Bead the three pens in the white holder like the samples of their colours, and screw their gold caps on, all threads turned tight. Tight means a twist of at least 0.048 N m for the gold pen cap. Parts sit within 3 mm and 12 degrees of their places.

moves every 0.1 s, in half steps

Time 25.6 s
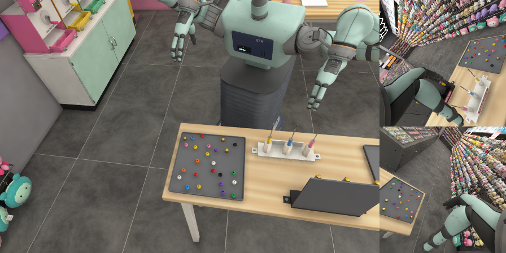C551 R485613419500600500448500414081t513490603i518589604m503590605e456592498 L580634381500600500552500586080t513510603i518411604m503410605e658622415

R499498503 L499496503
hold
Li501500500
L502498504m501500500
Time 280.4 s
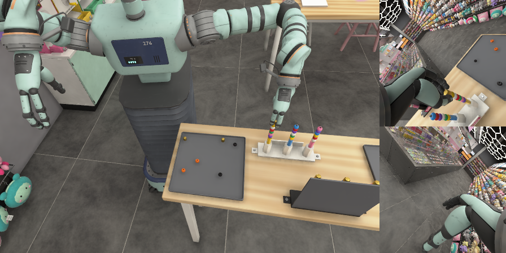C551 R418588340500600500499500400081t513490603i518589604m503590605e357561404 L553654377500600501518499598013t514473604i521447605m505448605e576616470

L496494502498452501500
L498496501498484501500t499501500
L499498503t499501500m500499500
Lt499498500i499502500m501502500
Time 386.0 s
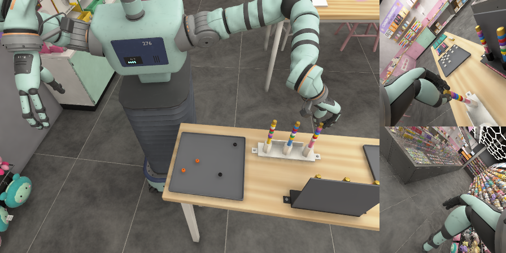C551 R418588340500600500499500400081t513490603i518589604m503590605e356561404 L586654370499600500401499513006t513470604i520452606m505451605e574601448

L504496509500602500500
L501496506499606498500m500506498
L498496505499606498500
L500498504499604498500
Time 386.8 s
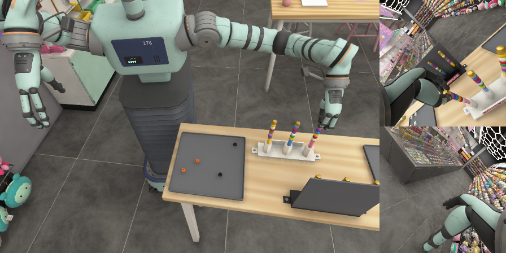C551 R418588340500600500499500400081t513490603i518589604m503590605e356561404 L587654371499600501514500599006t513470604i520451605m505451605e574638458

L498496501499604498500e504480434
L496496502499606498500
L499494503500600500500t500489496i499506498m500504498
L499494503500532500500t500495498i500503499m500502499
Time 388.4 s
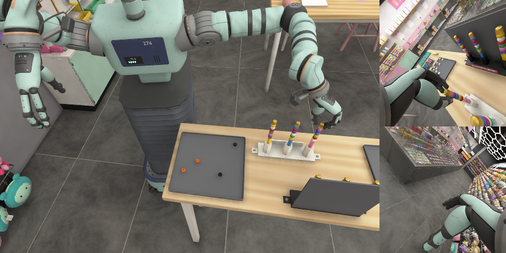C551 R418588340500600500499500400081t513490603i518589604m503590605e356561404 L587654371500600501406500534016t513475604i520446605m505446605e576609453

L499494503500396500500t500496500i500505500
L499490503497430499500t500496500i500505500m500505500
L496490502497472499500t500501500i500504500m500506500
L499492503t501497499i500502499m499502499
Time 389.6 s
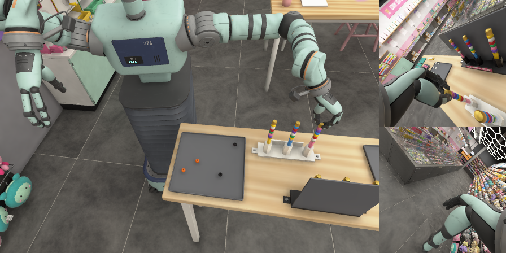C551 R419588341500600500499500400081t513490603i518589604m503590605e356561404 L587654371499600501422499562006t513470604i520451606m505452605e576624459

L499498503499606498500
L499498503497604499500
L499498503500604500500
L502496504500606500500e498516463
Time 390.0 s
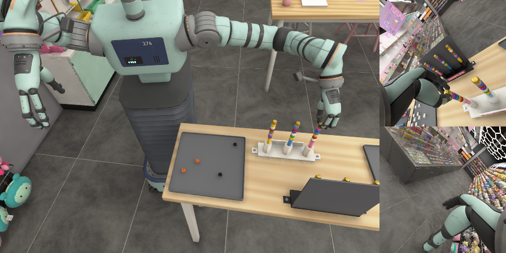C551 R418588340500600500499500400081t513490603i518589604m503590605e356561404 L587654371500600501490499599006t513470604i520451606m505452605e574637461

L501496502500606500500
L498496501500606500500e502486435
L498496501500606500500
L498496501500604500500
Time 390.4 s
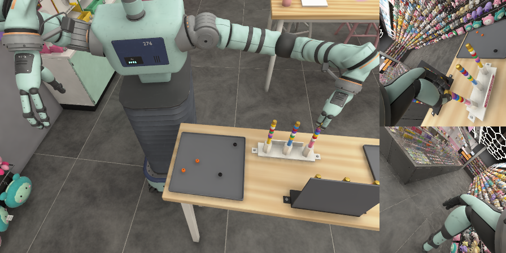C551 R418588340500600500499500400081t513490603i518589604m503590605e356562404 L587654371500600501565500576006t513470604i520451606m505452605e575634448

L499494503497576499500
L500494504497534499500
L498494505
hold
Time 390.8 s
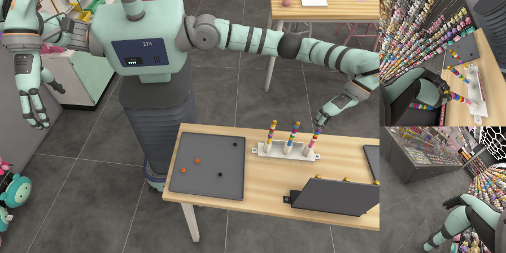C551 R418588340500600500499500400081t513490603i518589604m503590605e356561404 L588654371500600500587500549006t513470604i520451606m505452605e574629440

hold
L495496503500464500500t500493498i499505499m500503499
L495494503500428500500t499500500i500501500m500501500e503532554
L496494506500416500500t500501500i500499500m500499500
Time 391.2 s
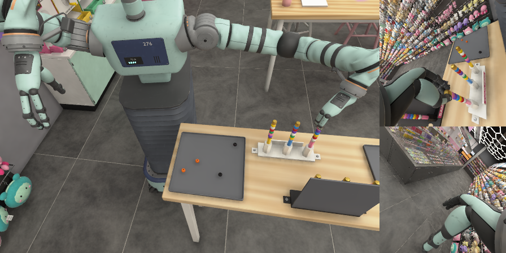C551 R418589340500600500499500400081t513490603i518589604m503590605e356561404 L587654371500600500576500565006t513471604i520451606m506452605e575633447

L498494505500414500500t501501500i500498500m500498500
L497496504500414500500t502501499i500497499m500498499e497520550
L496496502500416500500t501502500i500496500m500498499
L496498502498416501500t500503500m500497499
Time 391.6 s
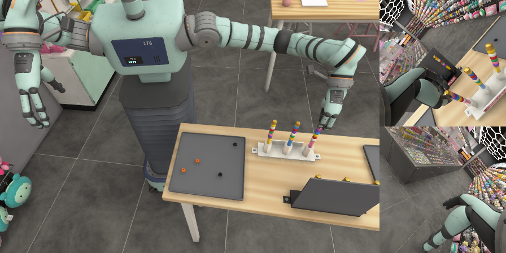C551 R418588341500600500499500400081t513490603i518589604m503590605e356561404 L587654371500600501521499598011t513472604i520449605m506449605e574636459

L496496502498422501500i500497500
L496496502497452499500m500497500
L498496501499482498500
hold
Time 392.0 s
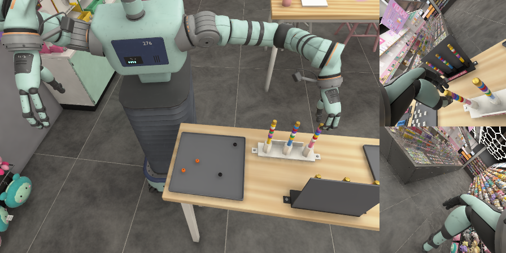C551 R418588340500600500499500400081t513490603i518589604m503590605e356561404 L587654371501600500475501597017t513475604i520445605m506446605e575634463

Lt500498500i500503500m500502500
Lt500496500i499505500m500504500
L497496504m500504500
Lt500496500i500506500m500504500
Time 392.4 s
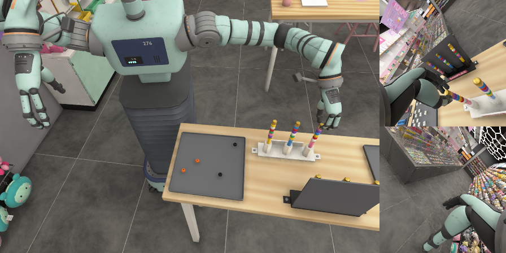C551 R418588340500600500499500400081t513490603i518589604m503590605e356561404 L587654371501600500475500597011t513472604i520449605m506449605e575634463

Lt500497500i500505500m500505500
Lt500501500i500506500
Lt500497499i499502499m500501499
Lt501488496i499505498m499504498
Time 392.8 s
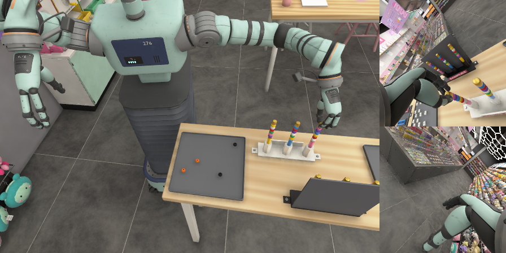C551 R418588340500600500499500400081t513490603i518589604m503590605e356561404 L587654371501600500476500597008t513473605i520453606m506452606e575634463

Lt502479492i498507496m499506496
Lt503479491i498509496m499508496
L499496503500506500500i498510496m499510495
L499498503500530500500t502487495i498507497m500508496
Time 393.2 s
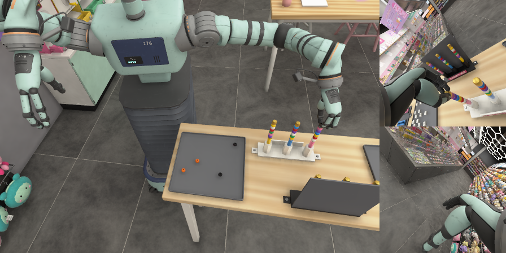C551 R418588340500600500499500400081t513490603i518589604m503590605e356561404 L587654371501600500477500597003t513468603i520454605m505451605e575634463

L499498503500554500500t501493498i499504498m500506497e498518481
L499498503500564500500t500498500i499501500m501504498
L498498501500568500500
L500498500500568500500
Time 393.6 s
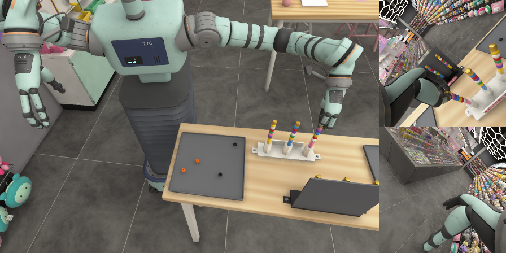C551 R418588340500600500499500400081t513490603i518589604m503590605e357562404 L587654371500600500523500597005t514469604i520453605m505451605e575636458

L499498503500568500500e503490450
L499498503500568500500
L498498501500568500500t497496499m500503499
L498498501502568499500
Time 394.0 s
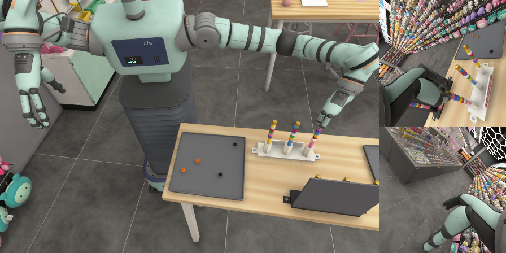C551 R418588340500600500499500400081t513490603i518589604m503590605e356561404 L587654371500600500568501573005t516469604i520452606m505452605e575632448

L499498503499564498500
L499498503499540498500t495496498i500504498m500502499
hold
hold
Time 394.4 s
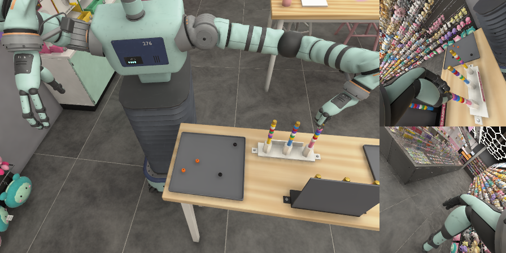C551 R418588340500600500499500400081t513490603i518589604m503590605e356561404 L587654371500600500587500549004t515469604i520454605m505451605e574628440

hold
L497498504500464500500t497497499i499501500e502520528
L497498504500428500500t499499500i500501500m500501500
L498498505500414500500t501500500i500499500m500499500
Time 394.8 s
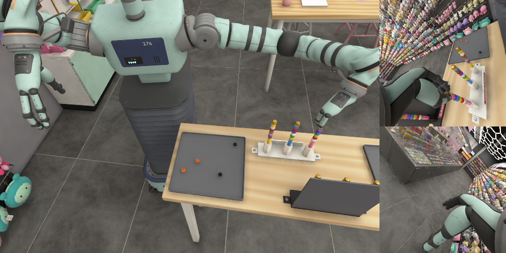C551 R418589340500600500499500400081t513490603i518589604m503590605e356562404 L587654371500600500571500570005t513470604i520454605m505451605e575631447

L497498504500414500500t502501500i500498500m500499500e498528561
L499498503498414501500t502502500i500497500m500498500
L498498501498412501500t501503500i500496500m500498500
L496496502500414500500t500503500i500496500m500498499
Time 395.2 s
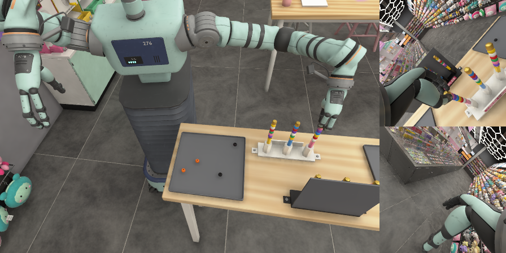C551 R418588340500600500499500400081t513490603i518589604m503590605e356561404 L587654371500600500513500599009t515472604i520451605m505448605e575635460

L496494502500422500500e501484526
L496494502497452499500t500501500i500497500m500498500
L496496502497484499500t499501500i500497500
hold
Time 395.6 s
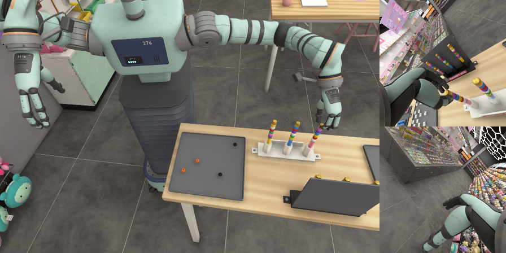C551 R418588340500600500499500400081t513490603i518589604m503590605e356561404 L587654371500600500476500597014t515474604i520448605m505446605e575633463

Lt498499501i500501501m500502501
L499496503500500500500t499497501i500503501m500505500
hold
Lt500495500i500506500m500506500
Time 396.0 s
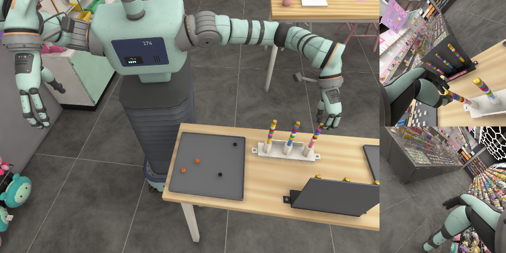C551 R418588340500600500499500400081t513490603i518589604m503590605e356561404 L587654371500600500476500597012t513473605i520448606m505449606e575633463

Lt500494500i500506500m500505500
Lt499499500i500507500m500501500
Lt500491497i499504498m500503498
Lt501483493i498507496m500507496
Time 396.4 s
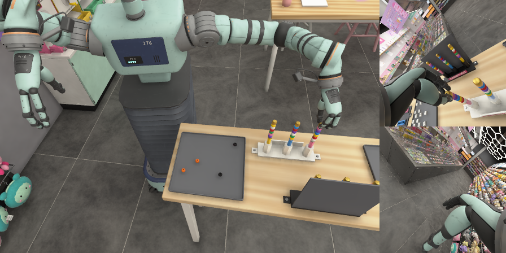C551 R418588340500600500499500400081t513490603i518589604m503590605e356561404 L587654371500600500476500597007t513472605i521453606m505451606e575633463

L496498502500504500500t502479491i498507496m499509495
L497498504500528500500t502485494i498506497m499507496
L499498503500554500500m499508496
L501498502500566500500t502485494i498507497m500509495
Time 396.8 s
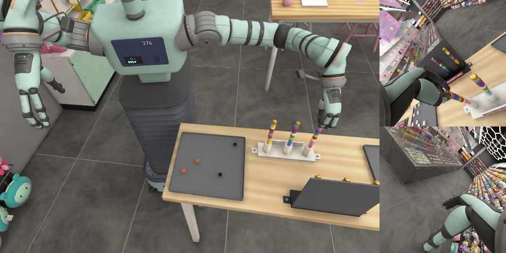C551 R418588340500600500499500400081t513490603i518589604m503590605e356561404 L587654371500600500497500600003t514468604i520452605m504452605e575634462

L501498502500568500500t501483493i498509496m500510495
L498498501500568500500t500482492i498511496
L498498501500568500500t498487495i498508497m501506497
L498498501500568500500t496493497i498506498m501503498e501488446
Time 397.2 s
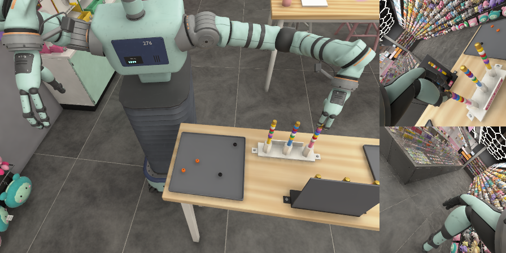C551 R418588340500600500499500400081t513490603i518589604m503590605e356561404 L587654371500600500541500591002t516467604i521452605m504453605e575633454

L499498503502568499500t494498499i498505498m501501499
L496498502501570497500
L496498502499564498500
L499496503500538500500t495493498i498508498m501499501
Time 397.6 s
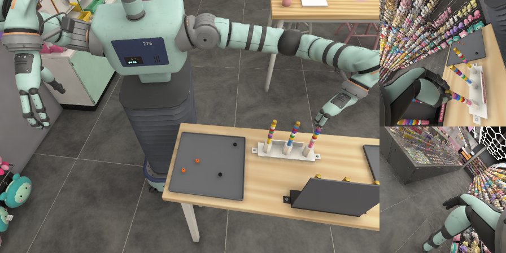C551 R418588340500600500499500400081t513490603i518589604m503590605e356561404 L587654371500600500584500554004t513470604i520450605m505455603e575628442

L499498503500512500500t498492498m501498501
L498498505
Lt501495499i499506498m500498501
hold
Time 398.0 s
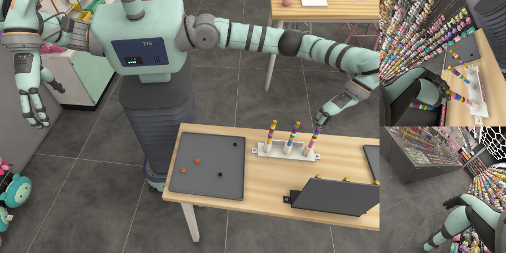C551 R418588340500600500499500400081t513490603i518589604m503590605e356561404 L588653371500600499587501549004t511469604i520450606m505454604e575627441

L496500502502494499500t501497499i499505498
L496500502502464499500t500498499i500501499m500499500
L495500504500430500500t500500499i500499501e504530560
L496498506500416500500t501500500i500498501
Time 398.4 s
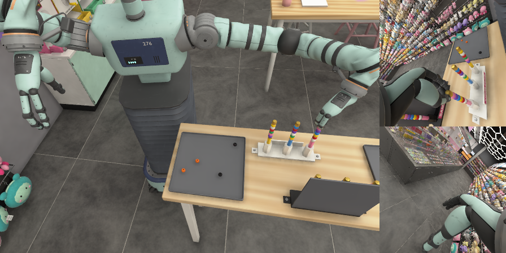C551 R418588340500600500499500400081t513490603i518589604m503590605e356561404 L587654371500600500571500570005t510470604i520450606m505453604e575630447

L498496505500412500500t501502500i500497500m500498500
L497496504500412500500i500497500m500497500e498516556
L496496502497414499500t501505500i500495499m500494500
L496496502497416499500t502505500i500497499m500494500
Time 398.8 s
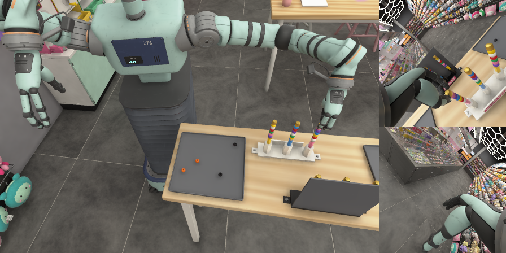C551 R418588340500600500499500400081t513490603i518589604m503590605e356561404 L587654371500600501513499599011t511472604i520446606m505450604e575633460

L496496502498422501500m500495501
L496496502498452501500m500498501
L496496502500482500500i500501501
Li500501500
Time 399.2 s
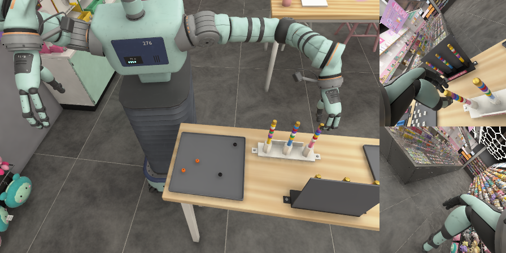C551 R418588340500600500499500400081t513490603i518589604m503590605e356561404 L587654371500600500475500597018t512476604i520445605m505446605e575629464

Lt501498500i500502500m500502500
Lt501496501i500506500m500505500
Li500505500
Lt500497500i500505500m500505500
